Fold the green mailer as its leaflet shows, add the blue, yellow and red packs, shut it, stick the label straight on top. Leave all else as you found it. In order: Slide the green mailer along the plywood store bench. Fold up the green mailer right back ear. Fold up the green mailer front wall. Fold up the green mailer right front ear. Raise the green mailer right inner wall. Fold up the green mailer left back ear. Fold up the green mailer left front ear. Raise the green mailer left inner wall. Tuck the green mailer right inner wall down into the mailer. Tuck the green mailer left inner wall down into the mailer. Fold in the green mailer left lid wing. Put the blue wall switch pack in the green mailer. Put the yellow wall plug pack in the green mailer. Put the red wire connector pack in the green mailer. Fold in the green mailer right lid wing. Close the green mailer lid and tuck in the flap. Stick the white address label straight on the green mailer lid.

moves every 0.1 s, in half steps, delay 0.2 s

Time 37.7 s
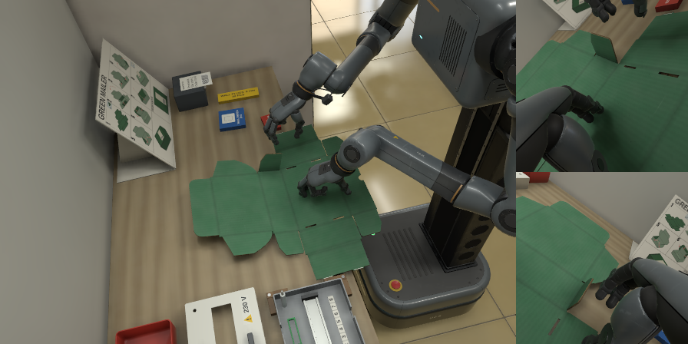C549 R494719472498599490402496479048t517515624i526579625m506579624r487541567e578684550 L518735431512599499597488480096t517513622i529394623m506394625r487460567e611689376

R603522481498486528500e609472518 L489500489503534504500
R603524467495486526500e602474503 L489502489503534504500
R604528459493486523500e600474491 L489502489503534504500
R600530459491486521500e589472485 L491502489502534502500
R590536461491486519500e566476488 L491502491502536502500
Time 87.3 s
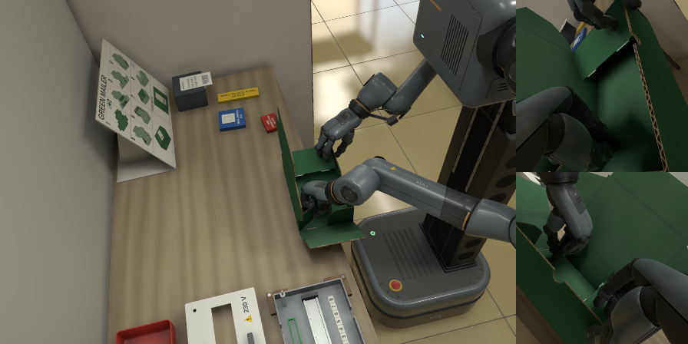C549 R526727458477597490413475457024t517527624i525567624m506568624r487540565e623682534 L509737416473595484556502417000t516461623i524447626m506449623r486457556e608678357

R491514505512500471500t500481500i502519500m500518501
R491514505514500472500t500496500i501507500m500508501r500500502
R489512507514500474500t500499500m500503501
R491508505508500483500t500498500i500501500m500503501
Rt500489500i501509500m500510500
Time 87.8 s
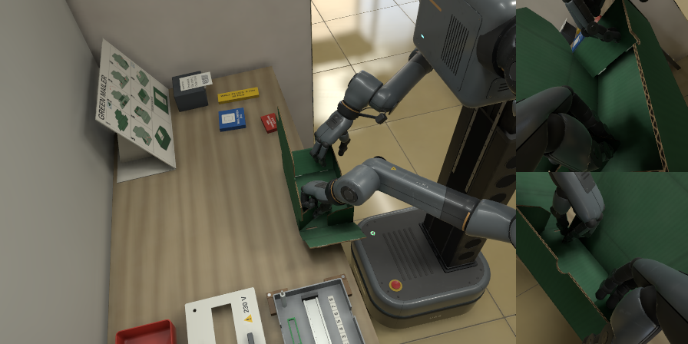C549 R526729459501600501410501456046t516517624i526579625m506579624r487540566e612688531 L509737416473595484556502417000t516461623i524447626m506449623r486457556e608678357

Rm500512500
Rm500511500
R496502499m500507500 L496502499500500500500
hold
Rm500501500
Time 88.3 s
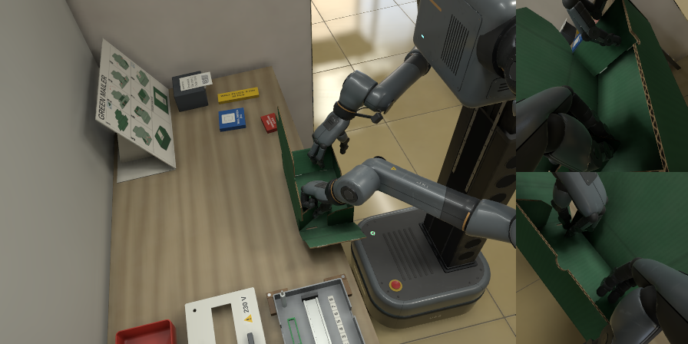C549 R526730460506600504411507456064t516508624i527586625m506589625r487541567e609690530 L509737416473595484556502417000t517461623i524447626m506449623r486457556e608678357

Rm500499500
Rm500497500
Rm500496500
Rm500495500 L500516498499500496500
R498504502500500498500m500494500 L505534495499500492500
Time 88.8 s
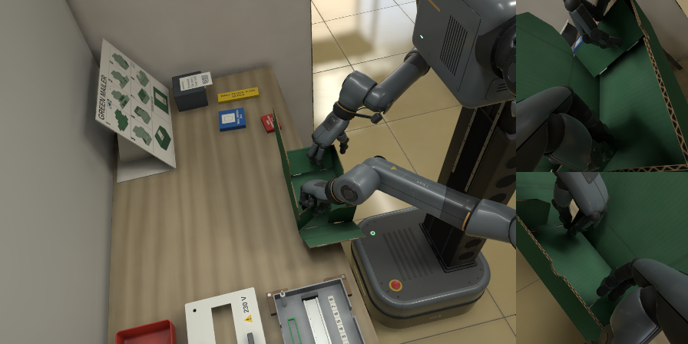C549 R526730460506600503411507456066t516507624i527586625m506592624r487541567e609690530 L508736416473595485556503417000t517460623i524447626m506448623r486457556e608678357

Rm500494500 L509546493497500490500
R498504500 L509546491
Rm500495500
hold
hold
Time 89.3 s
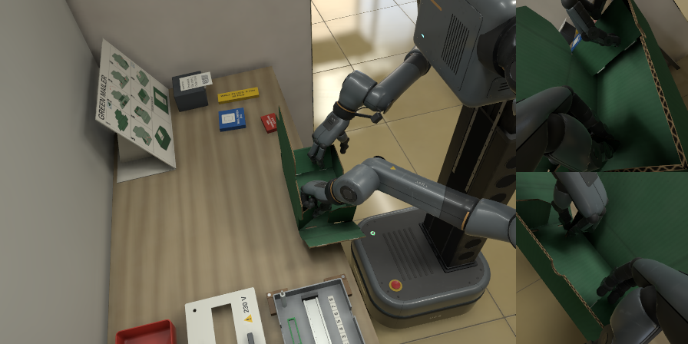C549 R526730460506600503411507456063t516507624i527586625m506587625r487541567e608689530 L508737416474595484556502417000t516460623i524447626m506449622r486457556e607678358

hold
R486502498500504500500t500498500i500503500m500500499
R476502497498506500500m500501500
R470502496498508502500i500502500
R470502496m500503500
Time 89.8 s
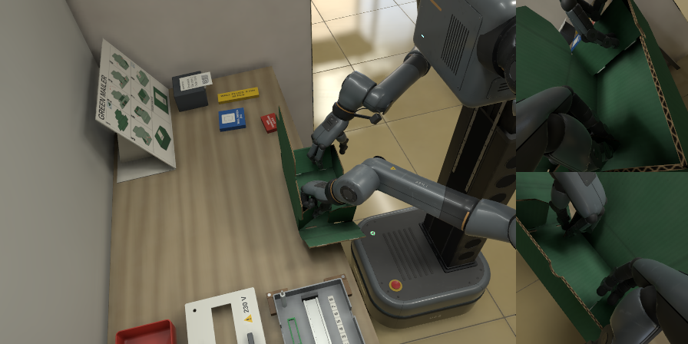C549 R525730459506600503410507456063t516507624i527586625m506585624r487541567e608690529 L509737416474595484556502417000t516461623i524447626m506449622r486457556e607678357

R478504501500504500500m500503500
R487504506500504498500m500503500
R491504511502504498500t500501500m500503501
R492504511502504498500t500502500
R493504509m500502501
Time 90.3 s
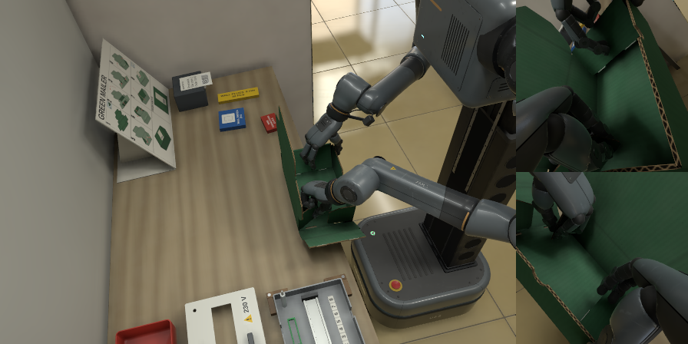C549 R521730459505600502408506461068t517504624i527588625m506588624r487541567e606691527 L509737416474595484556502417000t516461623i524447626m506449622r486457556e607678357

hold
Rt499502500m500501500
hold
Rt499499500i500503500m500504500
R496502503500494500500t499496500i500505500m500506500
R499500506500488502500m500507500
R501500508499486504500t499496500i500502500m500505499
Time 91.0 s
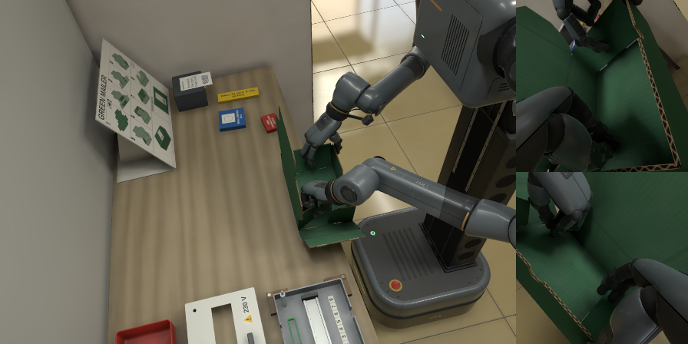C549 R520730461506600502408506462068t517504624i527588625m506589625r487541567e606691527 L509737416474595484556502417000t516461623i524447626m506449622r486457556e607678357

R501500508497486504500t500499500
R497500510498480502500
R492502511498474502500m500499500
R490504513497472504500m500497500
R490504513497472504500m500497501
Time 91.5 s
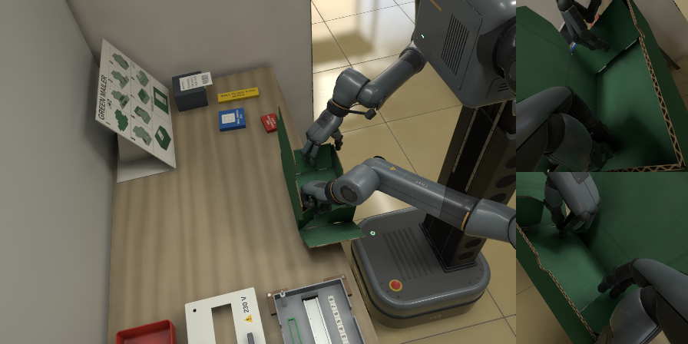C549 R521730462503600501413503451079t516500624i528593625m506598624r487541567e606689534 L509737416474595484556502417000t516461623i524447626m506449622r486457556e607678357

R490502513498470502500m500497501
R489502511500470500500m500496501
R489502511500470498500
R489502509500474498500m500496500
R491502507500484500500m500496500
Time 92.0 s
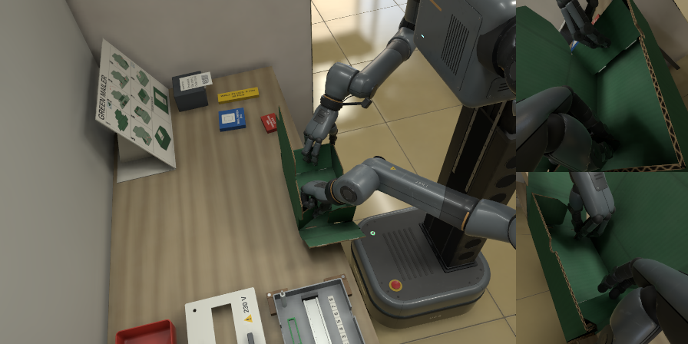C549 R520730466499600500431500427078t517500624i528593625m506596625r487541567e598686546 L509737416474595484556502417000t516461623i524447626m506449622r486457556e607678357

R494502501500494500500m500496500
R496504499m500496500
R496504499500500498500m500496500
hold
Rm500496500
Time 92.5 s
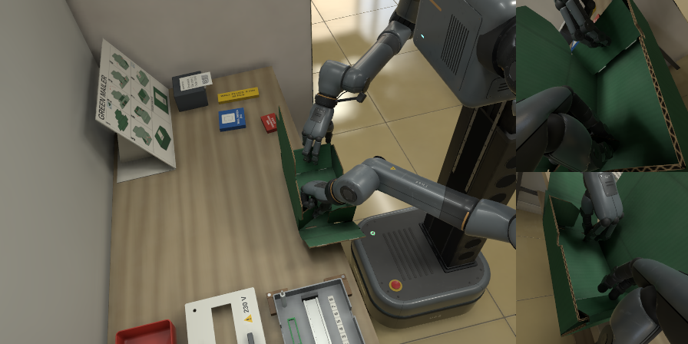C549 R519730467499600500441500419077t517500624i528593625m506594625r487541567e593684551 L509737416474595484556502417000t516461623i524447626m506449622r486457556e607678357

Rt500502500i500497500m500498500
R494504499500490500500t500508500i499492500m500499500
R490504499500482502500t500512500i499488500m500500499
R488504498500478502500t500511500i499488500m500501500
R488504496500478502500t500511500i499488500
R488504496500478502500t500510500i499488500m500500501
